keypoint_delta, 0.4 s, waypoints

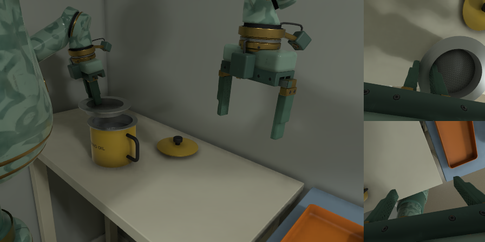R 124 171 455, 0 100 0, 61 0 -80, 110. L -240 260 789, 15 98 13, 68 -1 -73, 20. Base. Camera 417, 2 37 93, 100 -6 0

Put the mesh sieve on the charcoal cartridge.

R500500500 L527508488488500510519500482 B500500500
